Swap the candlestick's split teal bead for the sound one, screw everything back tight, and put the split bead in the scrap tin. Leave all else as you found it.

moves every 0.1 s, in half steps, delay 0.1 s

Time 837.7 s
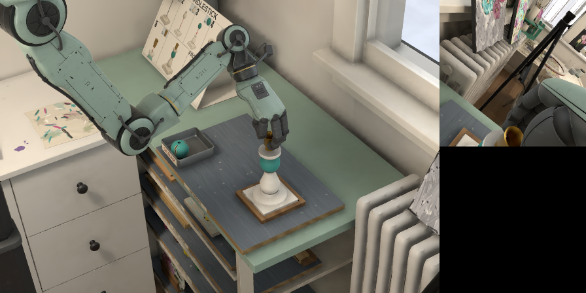C538 R518782615500600500554500416022t520535648i531576650m508576650r487552568e435749585

hold
hold
R501500498500494500500t501512497i499495499m500495498
R501500498500484500500t500505499i500498499m500498499
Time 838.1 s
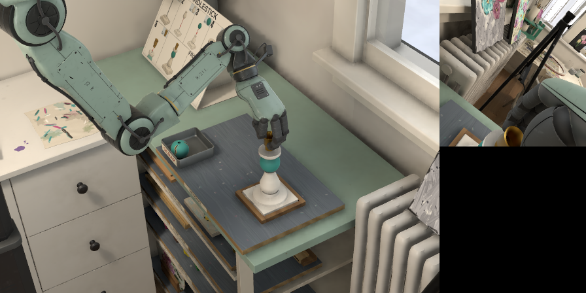C538 R518782615501600500554500416022t520535648i531576650m508576650r487552568e435749585

R500500500502458501500t500499500i500501500m500501500
R500500500502430501500
R498500499500418500500t500499500i500501500m500501500
R498500499500418500500i500501500m500501500
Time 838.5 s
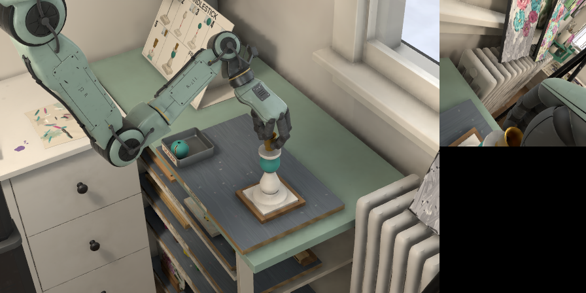C538 R518782615500600500577500436025t520533649i531577650m508577650r487552568e430753579

R500500500501420498500t500498500i500503500m500503500
R500500500501426498500t499497500
R500500500501430498500
R500500500503432500500t500499500i500501500m500502500r500498503
